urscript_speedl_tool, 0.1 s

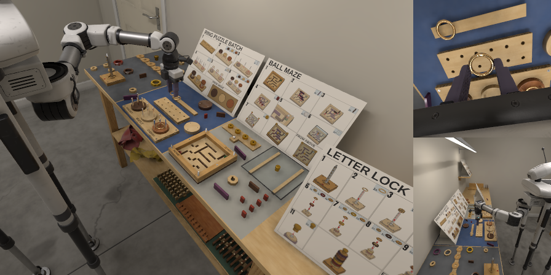R -128 595 988, 1 100 1, 63 0 -78, 38. Base. Camera 696, 3 66 75, 100 -4 0

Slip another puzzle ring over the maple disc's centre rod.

speedl(in_tool([-0.239, 0.005, -0.002, 0.00, 0.00, 0.00]), a=5)
rq_move(190)
set_base([0.000, 0.000, 0.00])
